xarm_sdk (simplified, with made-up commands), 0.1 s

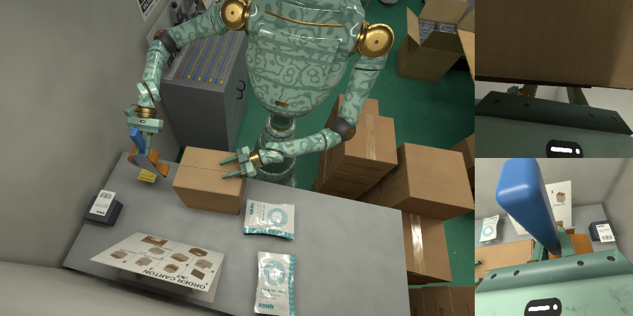R 568 -403 409, 80 14 -58, 20 -98 5, 22. L 487 -134 292, 49 -81 -32, 86 51 0, 49. Base. Camera 860 76 1148, -45 -18 -87, -34 94 -2
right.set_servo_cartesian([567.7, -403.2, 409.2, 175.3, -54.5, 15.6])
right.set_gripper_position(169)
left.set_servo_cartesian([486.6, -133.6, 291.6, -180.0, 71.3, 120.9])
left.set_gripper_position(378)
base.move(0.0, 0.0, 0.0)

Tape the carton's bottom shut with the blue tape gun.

right.set_servo_cartesian([568.3, -403.9, 409.4, 175.0, -54.5, 15.8])
right.set_gripper_position(2)
left.set_servo_cartesian([489.6, -142.9, 285.4, -179.5, 70.1, 121.8])
base.move(-0.9, 10.9, -0.4)
